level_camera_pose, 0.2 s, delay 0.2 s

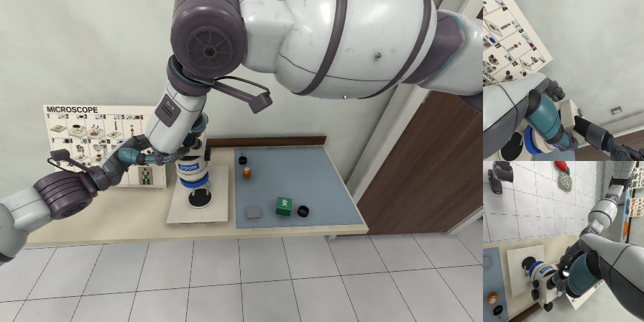R -116 269 363, -2 72 69, -76 44 -48, 22, tips 21 36 153, 34 80 155, 9 78 154. L -201 359 447, 98 0 22, 22 -13 -97, 100, tips 21 2 153, 34 -118 155, 9 -118 154. Base. Head -3 43. Camera 1354, 0 68 73, 100 0 0
R471567341498572569424544452022t500500500i500500500m500500500 L450590362598500522522487403100t500500500i500500500m500500500 B500500500 E500500

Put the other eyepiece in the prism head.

R471567341498572569424544452007t503518495i499488497m500494498 L451590362598500522522487403100 E501500
